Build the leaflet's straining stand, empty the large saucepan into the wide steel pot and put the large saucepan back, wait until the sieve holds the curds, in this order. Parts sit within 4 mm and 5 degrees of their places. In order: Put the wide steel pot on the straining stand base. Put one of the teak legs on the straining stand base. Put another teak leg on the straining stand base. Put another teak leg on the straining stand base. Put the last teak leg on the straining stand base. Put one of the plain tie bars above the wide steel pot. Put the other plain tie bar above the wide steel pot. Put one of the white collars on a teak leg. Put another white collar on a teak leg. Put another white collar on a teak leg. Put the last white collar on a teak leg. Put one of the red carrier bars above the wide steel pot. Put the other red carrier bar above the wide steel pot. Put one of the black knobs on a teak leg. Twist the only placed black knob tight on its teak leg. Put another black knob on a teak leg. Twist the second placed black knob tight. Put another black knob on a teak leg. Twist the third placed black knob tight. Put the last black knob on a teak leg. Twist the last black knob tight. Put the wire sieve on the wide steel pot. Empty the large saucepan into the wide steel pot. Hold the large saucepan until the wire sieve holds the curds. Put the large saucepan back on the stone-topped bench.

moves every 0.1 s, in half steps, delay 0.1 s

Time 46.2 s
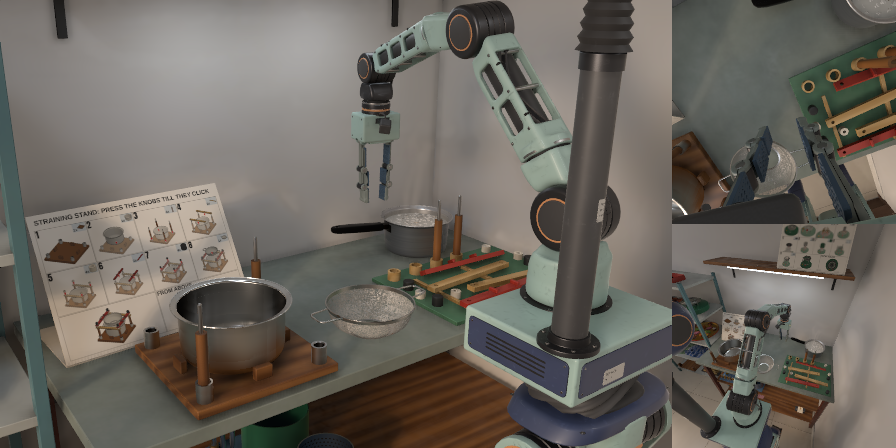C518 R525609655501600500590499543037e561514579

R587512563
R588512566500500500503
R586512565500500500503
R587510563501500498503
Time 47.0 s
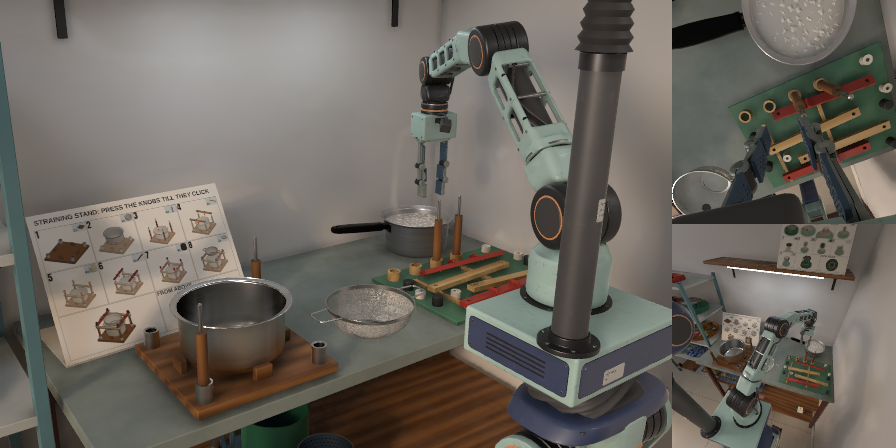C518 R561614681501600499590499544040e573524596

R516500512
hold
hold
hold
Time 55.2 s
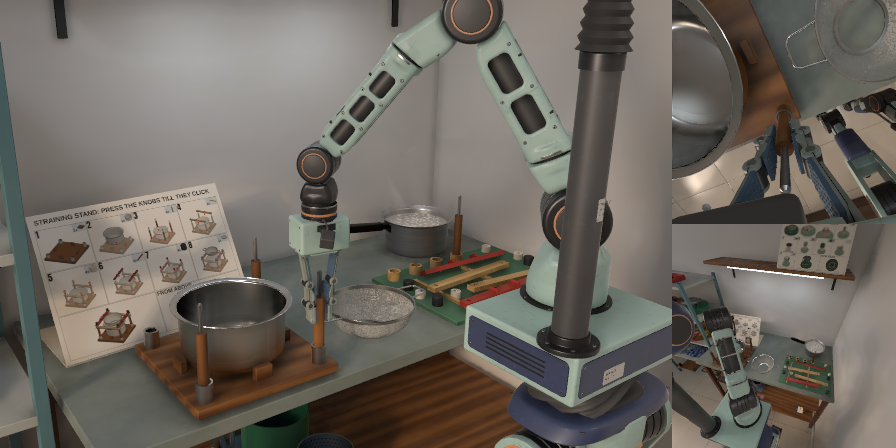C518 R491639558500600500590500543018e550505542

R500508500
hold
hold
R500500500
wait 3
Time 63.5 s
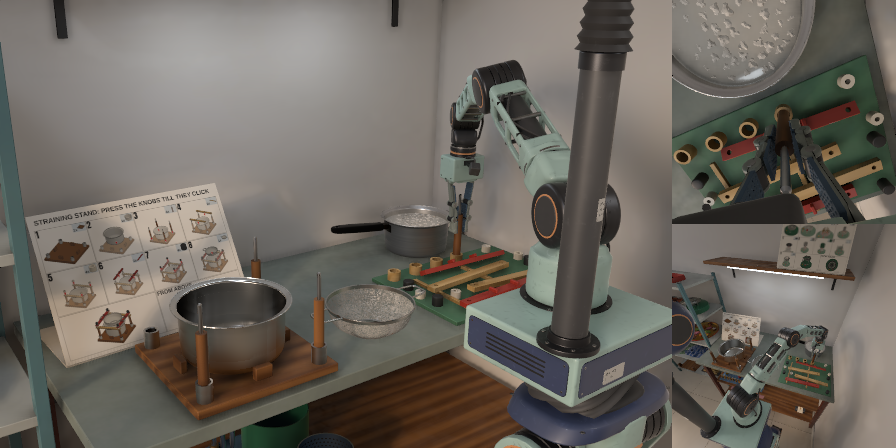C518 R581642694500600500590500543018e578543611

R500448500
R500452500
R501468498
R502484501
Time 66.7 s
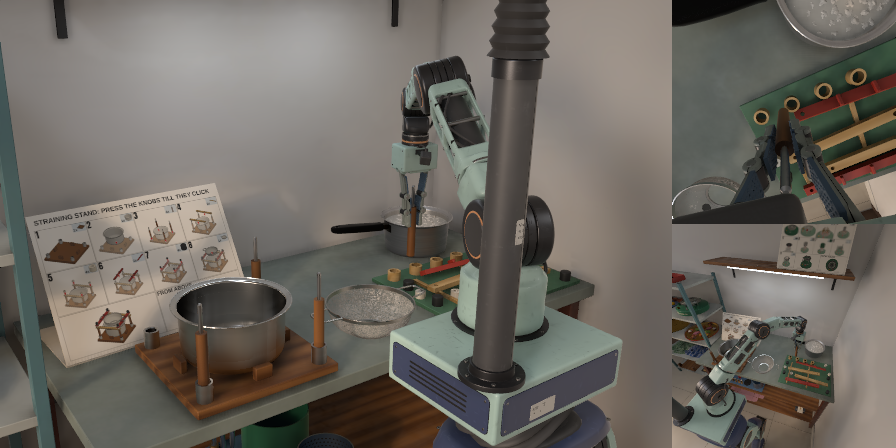C518 R548631671501600500590500543018e546539586

hold
hold
hold
hold
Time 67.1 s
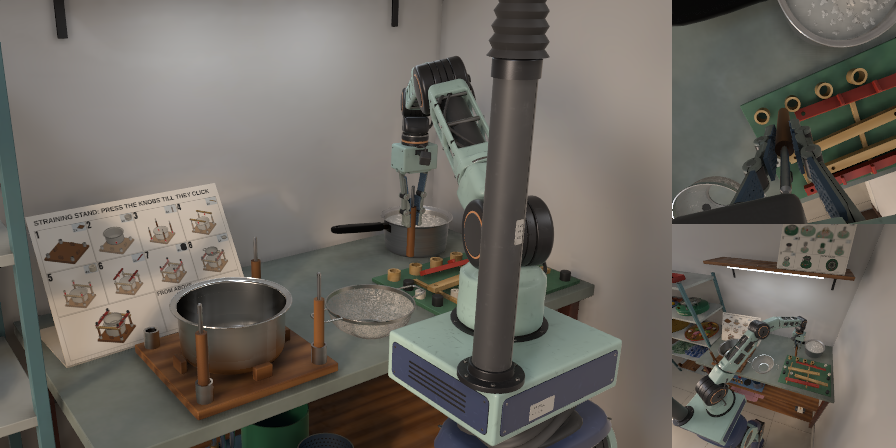C518 R548631671500600500590500543018e546539586

R500482500
R496462498
R491436491
R479420483
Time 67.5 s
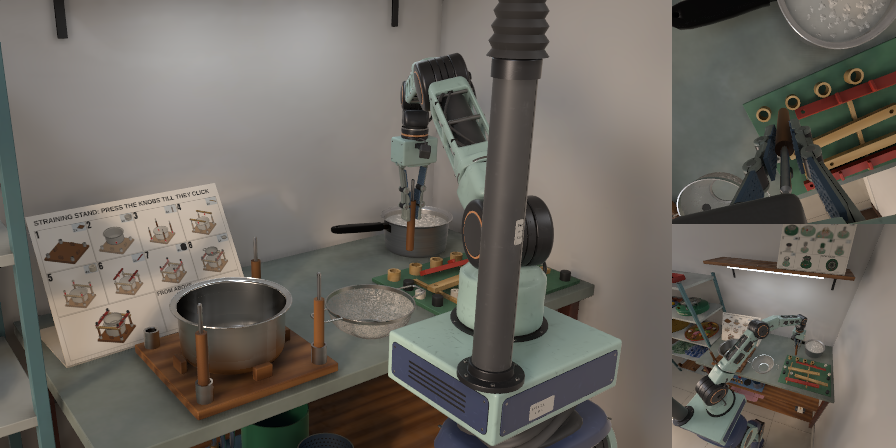C518 R547625671500600500590500543018e546538585

R461414470
R443424456
R425440445
R417458437
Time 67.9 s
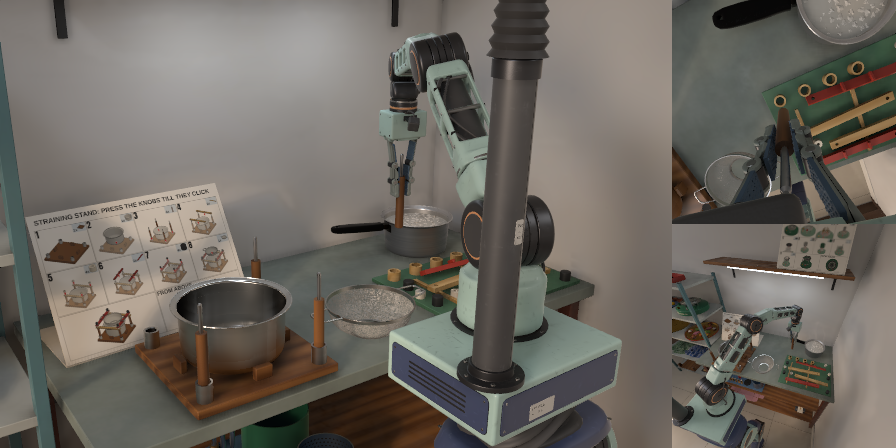C518 R537608664500600501590499543018e543528577

R414474435
R412482434
R410484433
R410482433
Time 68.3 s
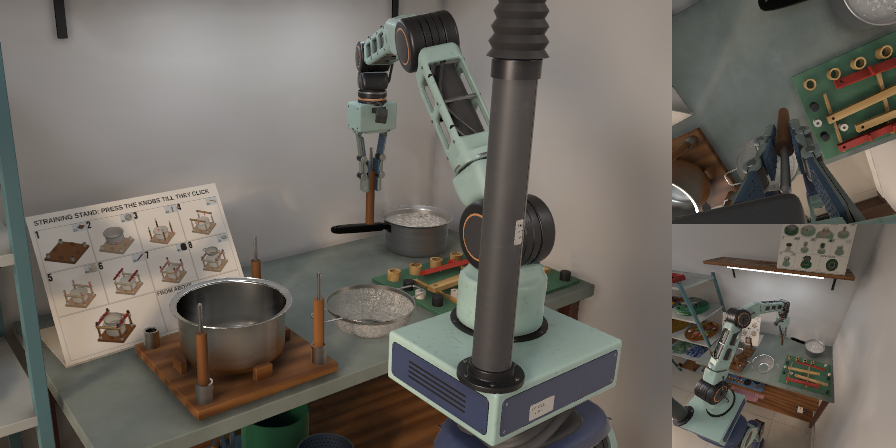C518 R518603650501600500590499543018e536518566

R412482434
R412482434
R410482433
R410482433
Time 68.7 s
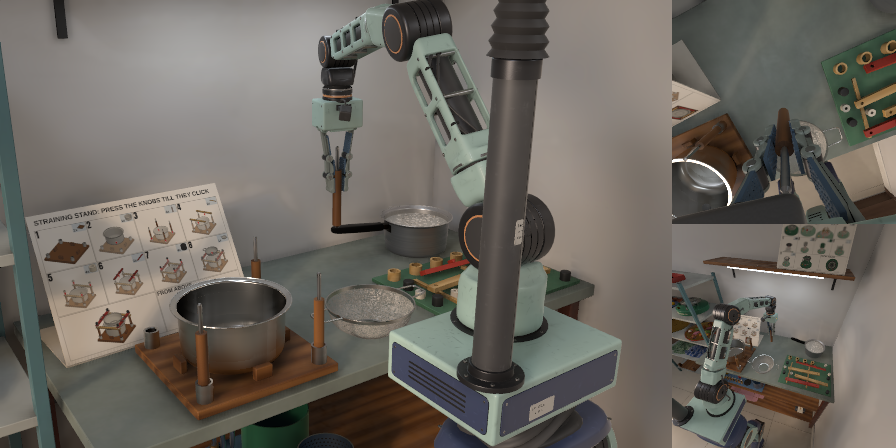C518 R498599636501600501590499543018e530513555

R413484432
R412484434
R412482434
R412482434
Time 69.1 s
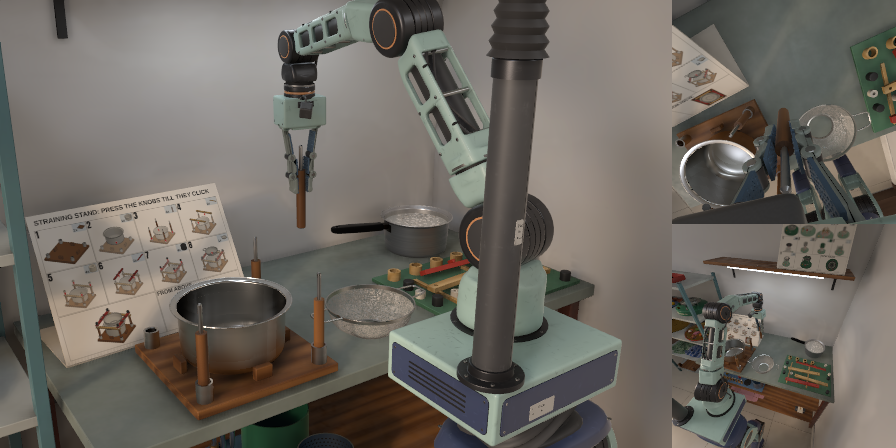C518 R479595621501600501590499543018e525511548

R410482433
R410484433
R412484434
R410482433499500502500e461514476
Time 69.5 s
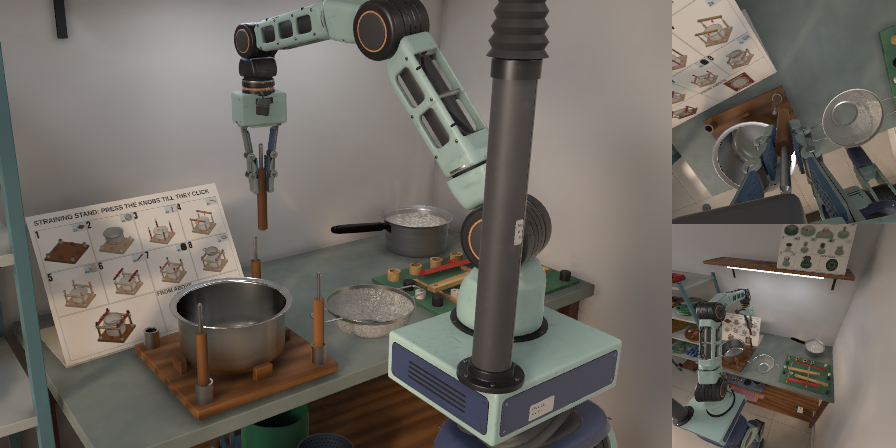C518 R459591607501600500590499543018e519511542

R410482433
R410484433
R412484434
R410484433
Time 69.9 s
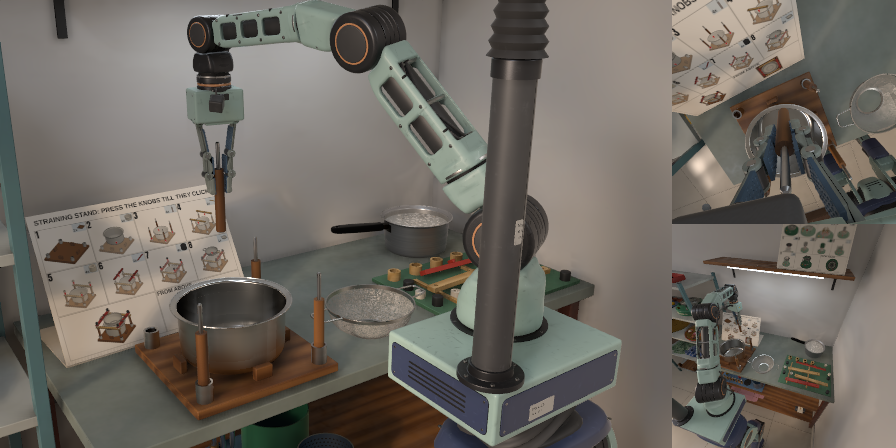C518 R440588593501600500590499543018e510515538

R410488433
R412498434
R416522439
R426550446
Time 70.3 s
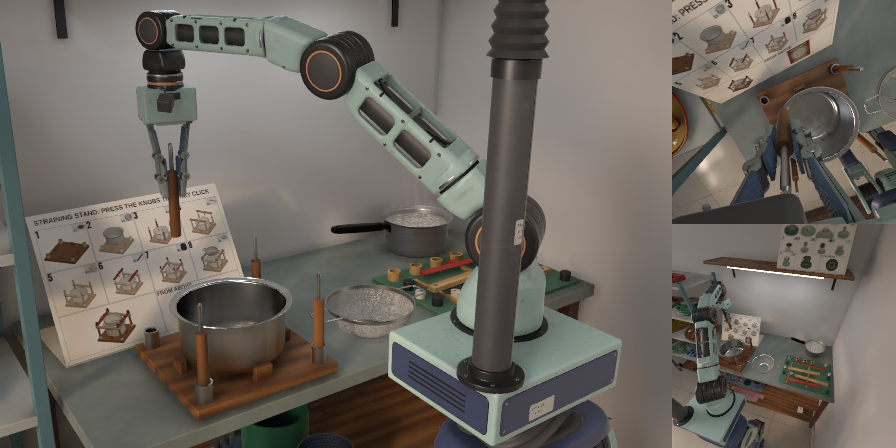C518 R421586579500600500590500543018e498525536

R448580461
R470598479
R486606493
R496610500
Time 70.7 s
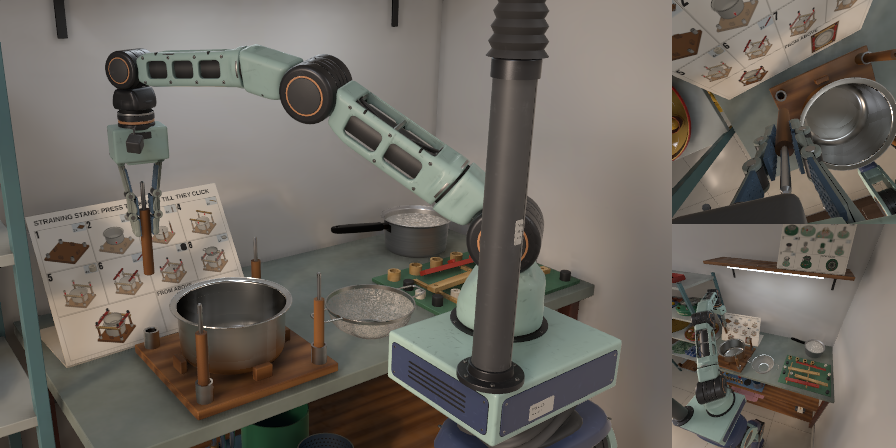C518 R411604572500600500590500543018e490534534

R499602502
R502590501
R502566501
R502544501
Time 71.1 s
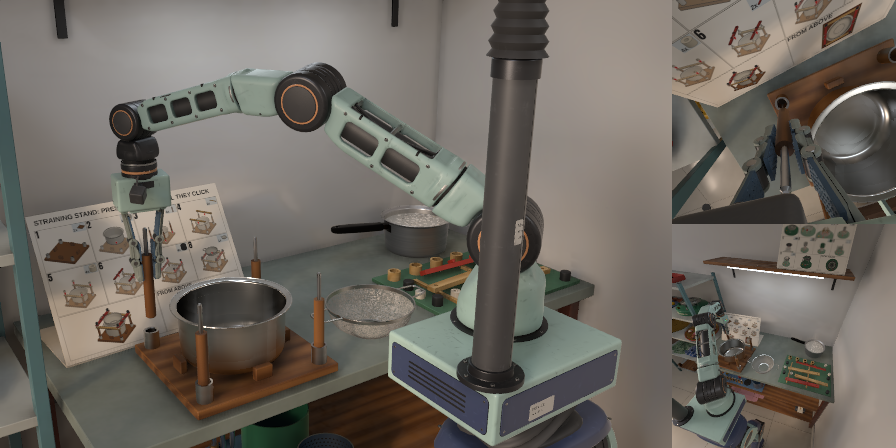C518 R410626572500600500590500543018e488537534

R500518500
R500506500
hold
hold
hold
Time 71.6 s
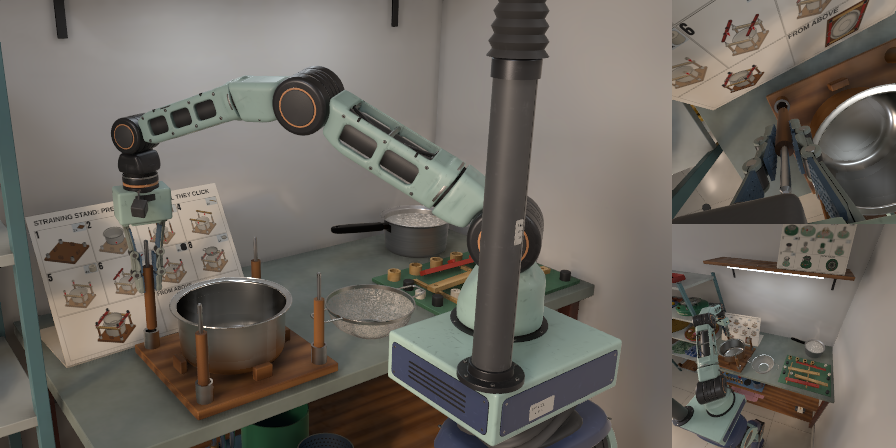C518 R410630572500600500590500543018e487538534

R498502504
R496504507501500498500
R496506507
R495506506
R496506504
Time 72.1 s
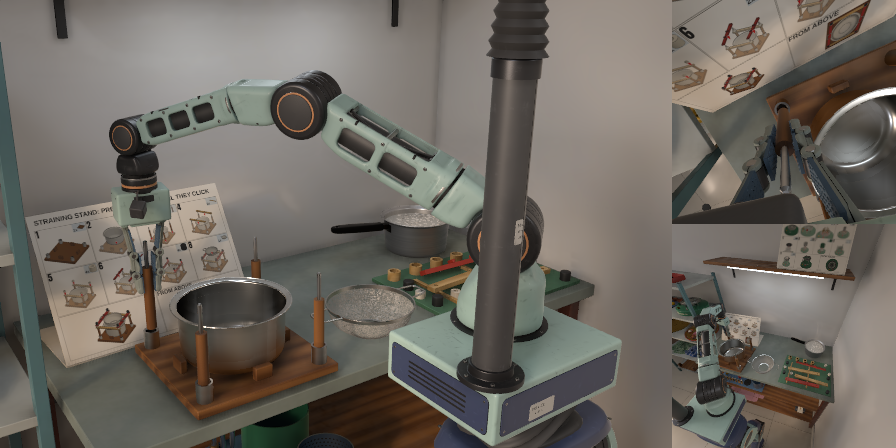C518 R410630573501600500590499543018e486540534

R498508504
R499510502
R500510500
R500510500
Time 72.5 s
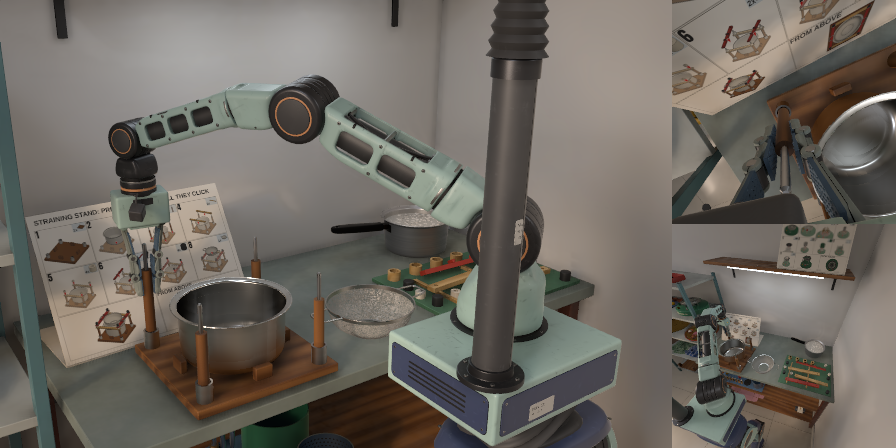C518 R409632574501600500590499543018e485542535

R500510500
R500510500
R500510500
R500510500
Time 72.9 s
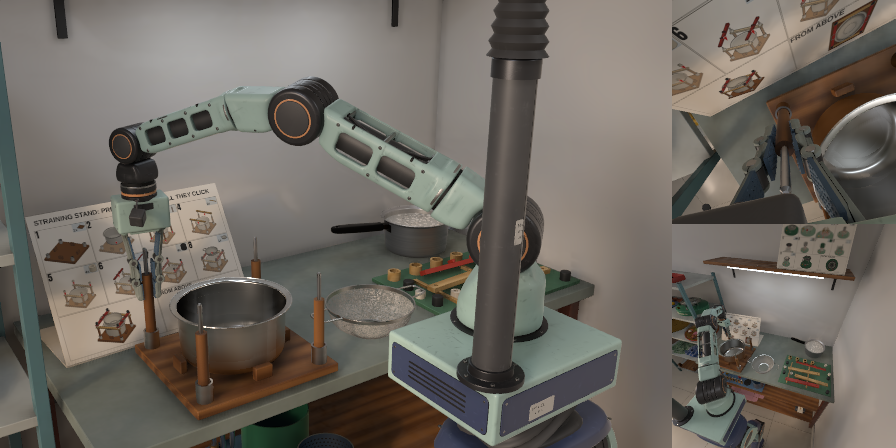C518 R409634574501600500590499543018e485543535

R500510500
R500510500
R500510500
R502510501
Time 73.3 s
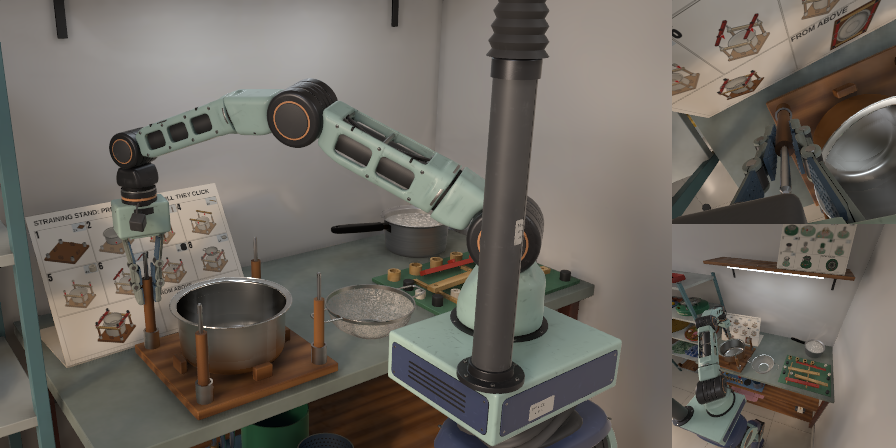C518 R409637574501600500590499543018e485544535

R502510501
R500512500
R500512500
R500510500
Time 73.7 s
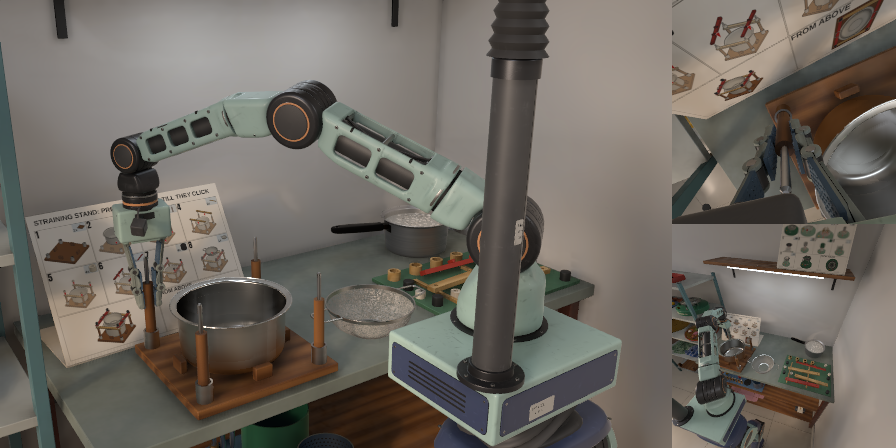C518 R409639574501600500590499543018e484544536

R500508500
hold
hold
R500500500
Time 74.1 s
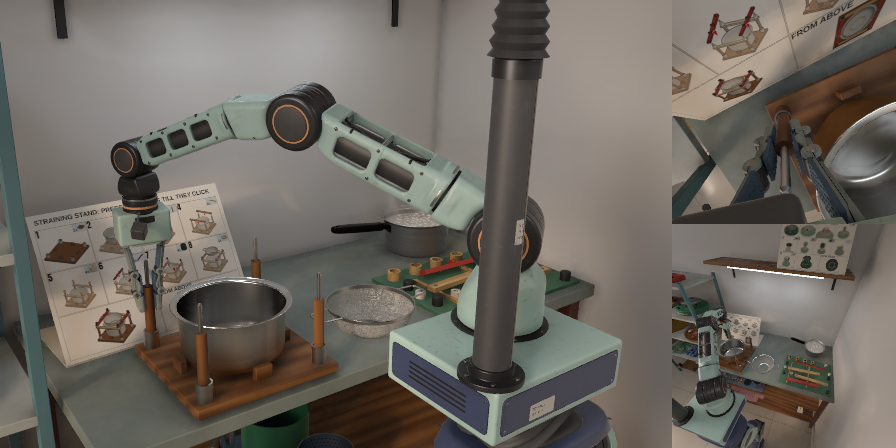C518 R409640574501600500590499543018e484545536

hold
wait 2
R500500500500500500516
hold
hold
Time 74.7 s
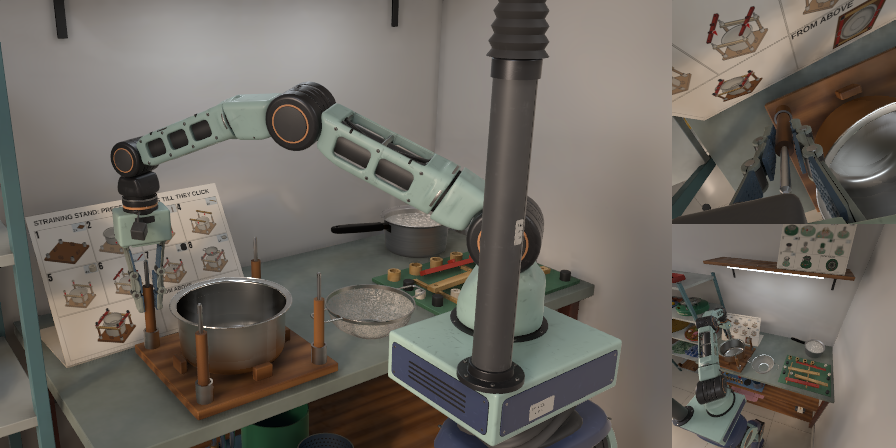C518 R409640574501600500590499543025e484545536

hold
hold
hold
R500486500
R500468500
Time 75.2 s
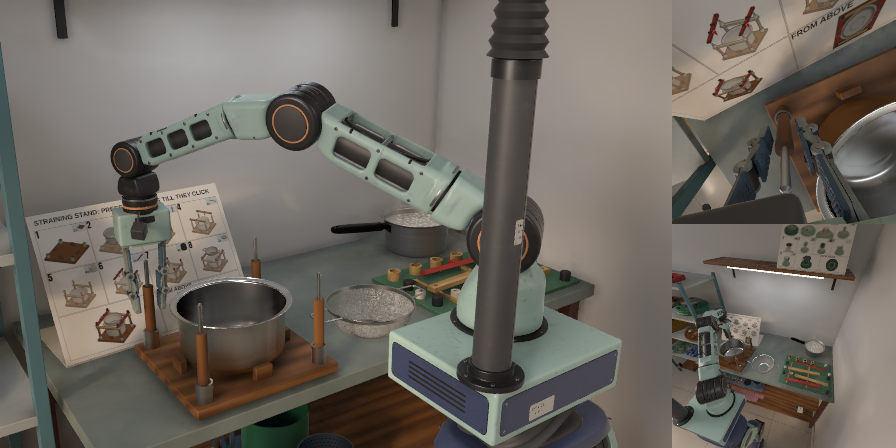C518 R409640574501600500590499543034e484545536

R500440500
R500420500
R500402500
R503396499
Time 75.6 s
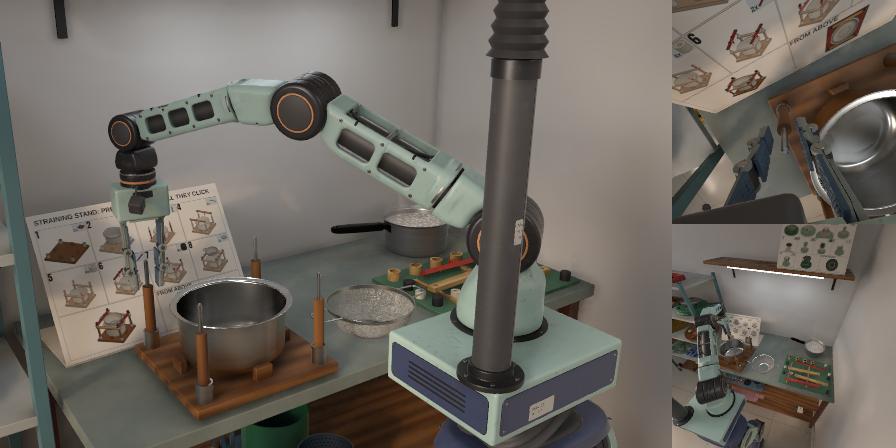C518 R409626574500600500590499543034e486540535

R509394504500502500500
R522398511501504498500
R548418526501510498500
R571444537500516500503
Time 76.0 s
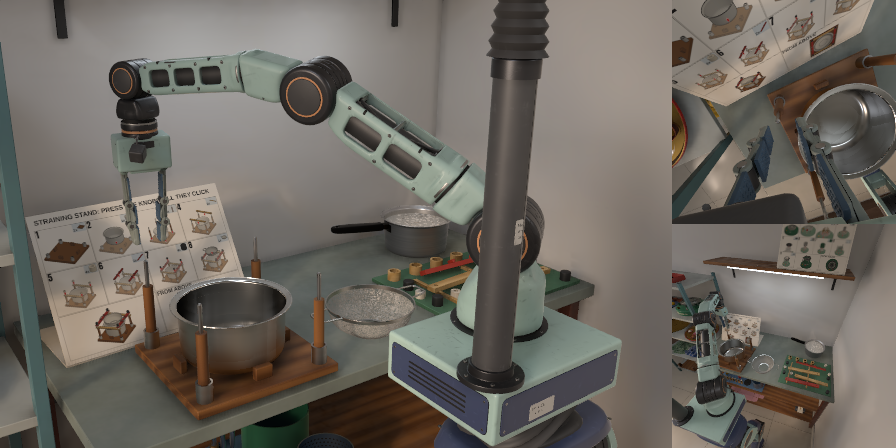C518 R412603575501600501591499541034e490535535

R589478546498520499500
R593504550498522499500
R591522550500520500500
R593526550500520500500
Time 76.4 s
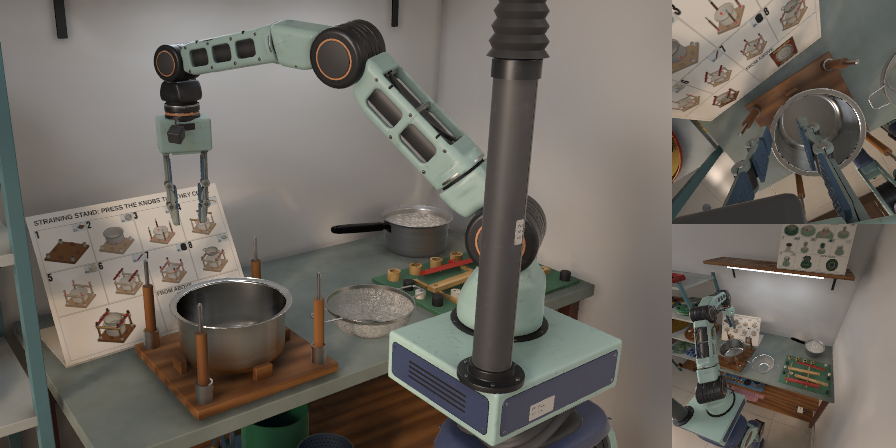C518 R431600585500600500596499527037e502521535

R593528550500520500500
R592528552501522498500
R591528550501522498500
R592528548500520500500
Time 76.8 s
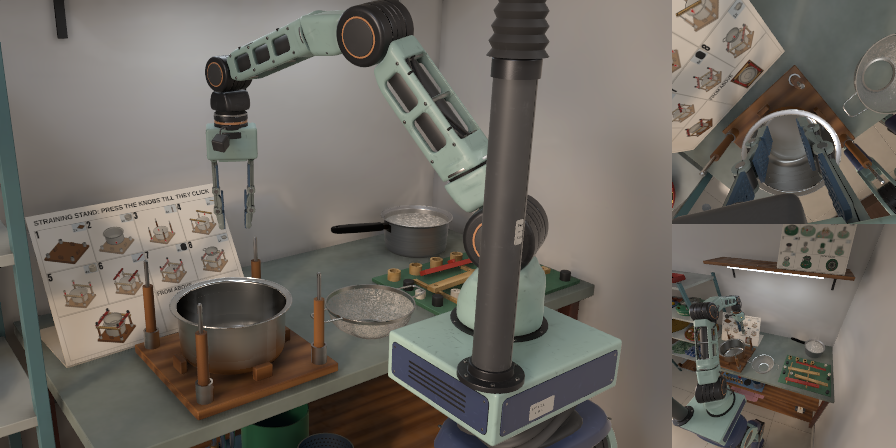C518 R452606596500600501599500512037e512513536

R593528550500520500500
R593526550499520497500
R593528550499520497500
R591528550500522500500
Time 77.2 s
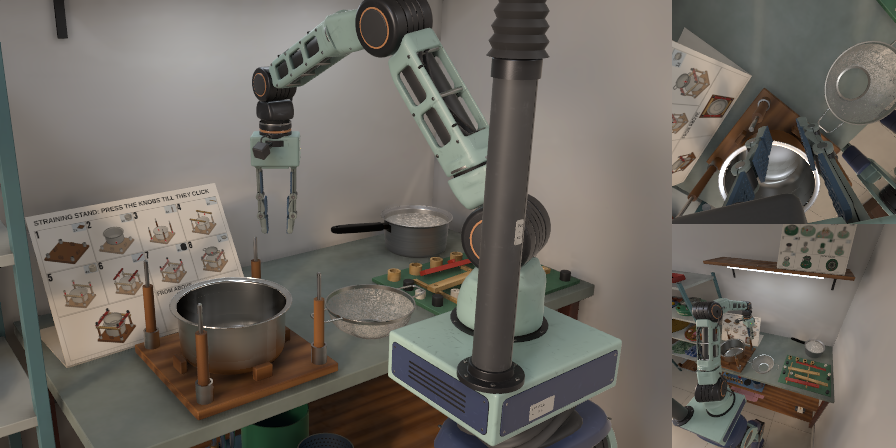C518 R472612606501600500600499497037e519510539

R594528549500522500500
R593528550501520498500
R593528550501520498500
R591528550500520500500e513506524
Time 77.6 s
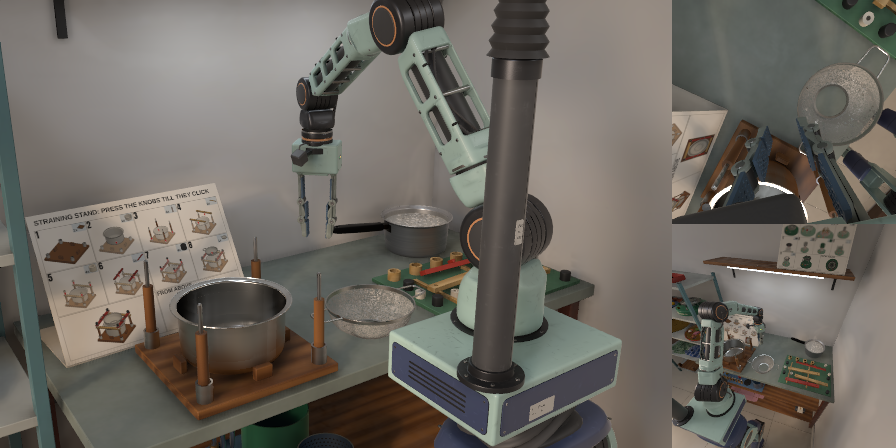C518 R493618617501600500598499481037e524509544

R595528551502520501500
R591528550500520500503
R593528550501522498500
R593528550501522498500
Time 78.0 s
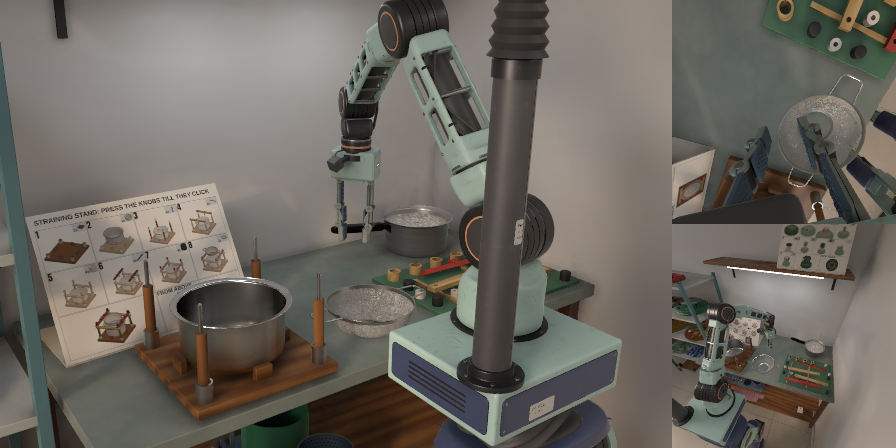C518 R513625627500600500594500466040e528511551

R591526550502520501500
R593528550502520501500
R595528551501520498500
R593528550501520498500
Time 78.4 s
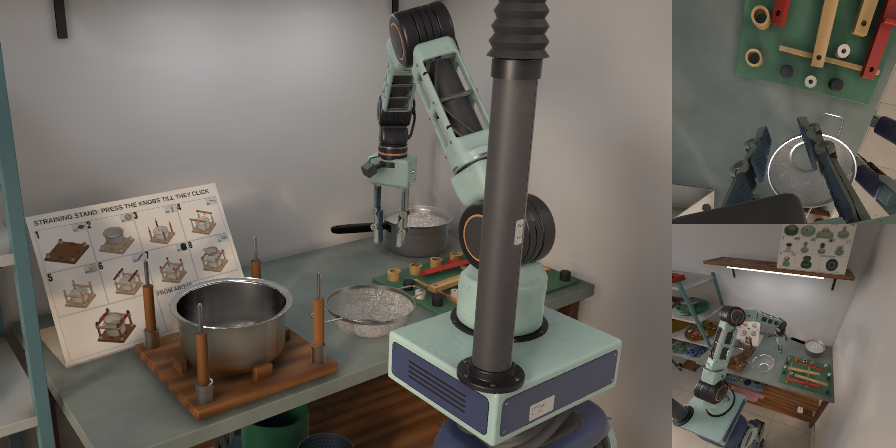C518 R533631638500600500587500452040e533515560

R591528550500520500500
R591528550502522501500
R593528550503522499500
R592528548501520498500
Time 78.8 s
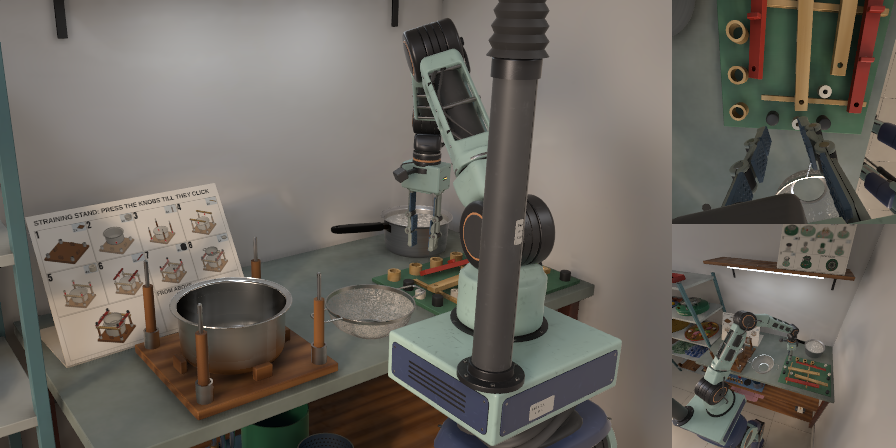C518 R554637648500600500579500438040e539522571

R594530549500520500500
R591532550502520501500
R583536545503520499500
R566536537503518499500
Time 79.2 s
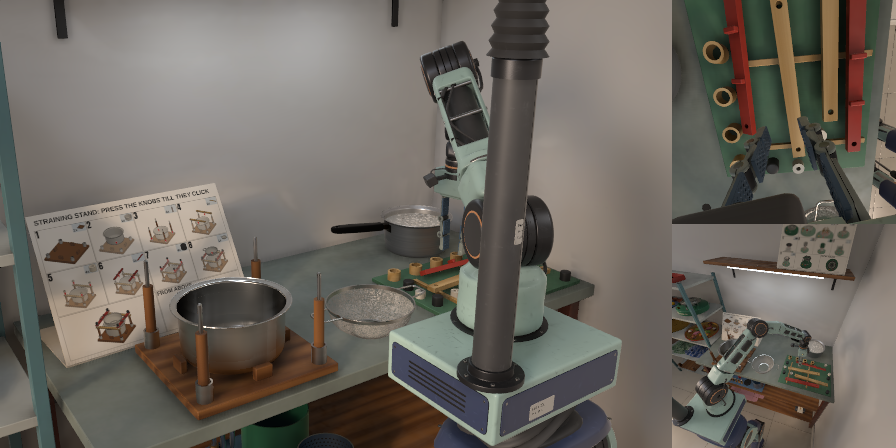C518 R574644659500600500568500427040e549533582

R544534524501514498500
R527528513501510498500
R511516505
R501504503502502501500
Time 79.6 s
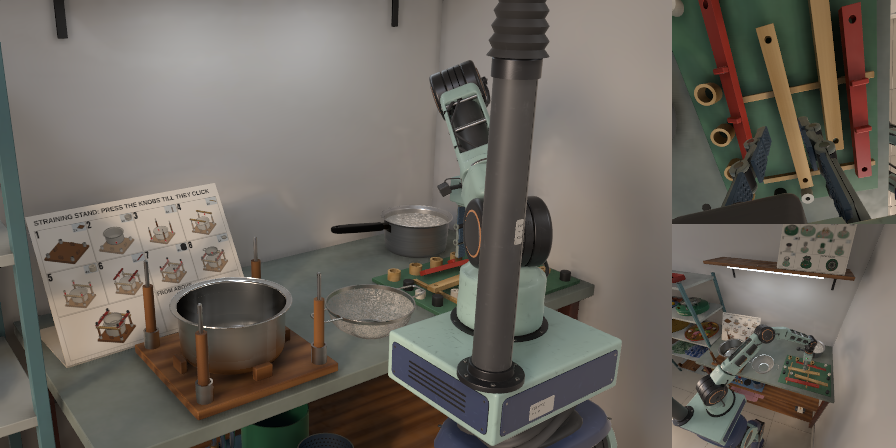C518 R583650663500600499561499421040e554542588

hold
hold
R502514492
R504528487
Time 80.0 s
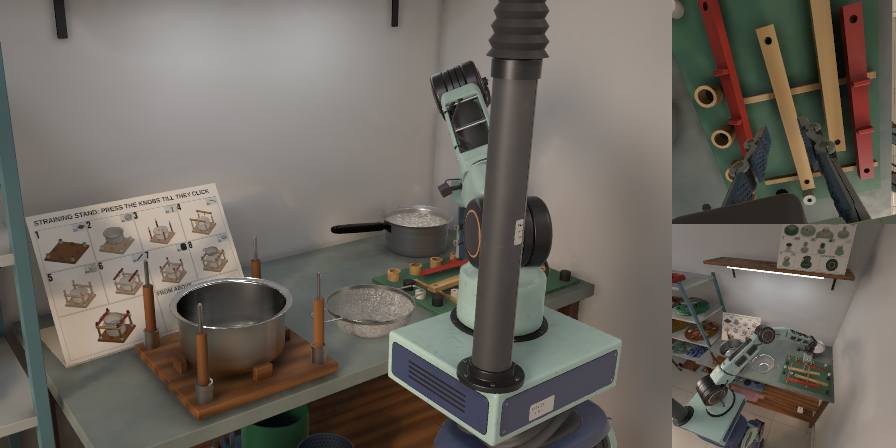C518 R582651663500600500561500421040e555542588

R504540488
R503542495
R501538498
R500526500
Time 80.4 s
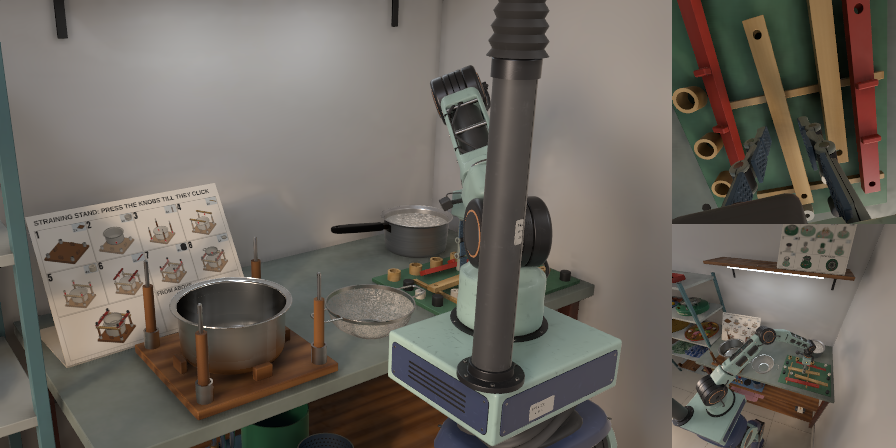C518 R583659661500600500561500421040e555544590

R500514500
hold
hold
R501500498500500500460
hold
